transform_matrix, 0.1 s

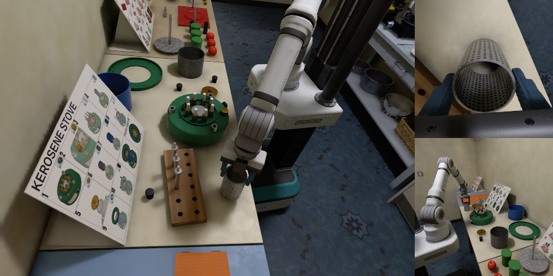R 418 458 86, 0 0 -100, -84 54 0, 67. Base. Camera 683 846 722, -25 -63 -73, -96 23 13
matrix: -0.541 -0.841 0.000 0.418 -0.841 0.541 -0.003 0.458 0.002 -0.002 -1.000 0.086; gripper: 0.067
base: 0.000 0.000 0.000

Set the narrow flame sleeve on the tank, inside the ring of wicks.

matrix: -0.540 -0.841 0.001 0.419 -0.841 0.540 -0.001 0.455 0.000 -0.002 -1.000 0.106; gripper: 0.057
